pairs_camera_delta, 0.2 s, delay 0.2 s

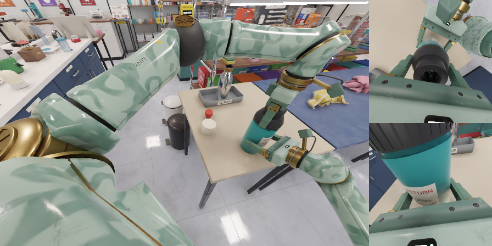R 289 59 500, -50 -36 79, 85 -39 36, 85. L 288 -19 419, 0 69 72, -73 49 -48, 85. Base. Camera 467, 0 -69 -72

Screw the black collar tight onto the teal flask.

R: position x=+0 y=+0 z=+0 rotation rx=-0.2 ry=-0.3 rz=+0.3 grip=-10 | L: position x=+0 y=+1 z=+0 rotation rx=-0.2 ry=+34.4 rz=+35.4 grip=-10 | base forward=+0 left=+0 turn_left=+0.0
